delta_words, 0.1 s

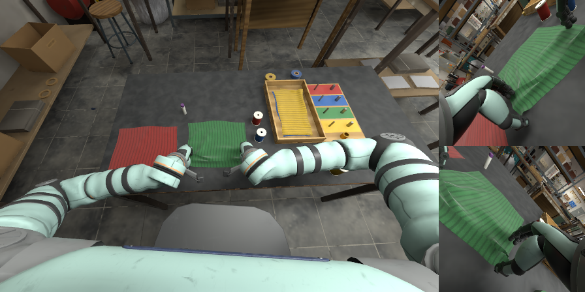R 84 555 226, 0 100 0, 3 0 100, 51, tips 13 7 105, 18 69 106, 3 71 105. L -117 555 213, 0 100 0, -3 0 -100, 51, tips 13 -7 104, 18 -70 106, 3 -70 105. Base. Camera 582, -1 90 44, 100 1 0

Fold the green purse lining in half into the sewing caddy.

R right 0 open 3t500499500i500503500m500501500 L right 0 open 3t500501500i500498499m501498500 B500500500
